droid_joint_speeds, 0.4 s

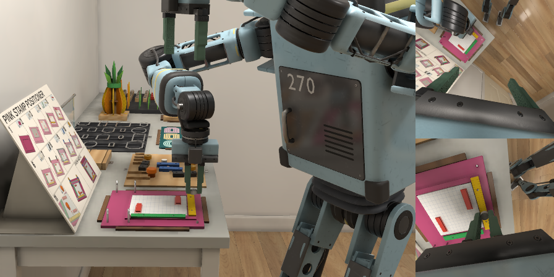R joints 81 44 -96 125 65 -82 24, 320 -165 879, -1 0 -100, -87 50 0, 17. L joints 112 0 -67 76 95 -114 79, 430 -43 1228, 0 0 -100, 0 100 0, 110. Torso joints 498. Base. Camera 978 879 1325, -54 -81 -25, -84 55 4

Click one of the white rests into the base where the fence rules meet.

[-0.01, -0.56, 0.06, -0.52, 0.05, -0.03, 0.03, 1.00, 0.00, 0.00, 0.00, 0.00, 0.00, 0.00, 0.00, 0.00, 0.000, 0.000, 0.000, 0.000]
